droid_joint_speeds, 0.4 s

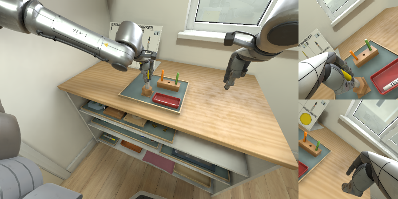R joints 94 68 -59 116 -102 95 -104, 541 -170 183, 0 0 -100, 99 -16 0, 14, tips 15 29 134, 16 72 136, 7 47 80, -11 43 71. L joints 117 67 -112 128 66 -53 86, 614 149 109, 0 1 -100, -99 16 0, 12, tips 16 -35 134, 26 -62 136, 7 -64 136, -11 -45 62. Torso joints 472. Base. Camera 136 20 417, 72 18 -68, 24 -97 0

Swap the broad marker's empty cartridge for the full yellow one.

[0.00, 0.00, 0.00, -0.01, 0.00, 0.00, 0.00, 0.87, 0.000, 0.000, 0.000, 0.000, 0.000, 0.000, 0.000, 0.000, 0.000, 0.000, 0.000, 0.000, 0.02, 0.09, -0.01, -0.22, 0.90, 0.67, -1.86, 0.99, 0.000, 0.000, 0.000, 0.000, 0.000, 0.000, 0.000, 0.000, 0.000, 0.000, -0.005, -0.003, -0.003, 0.000, 0.000, 0.000]
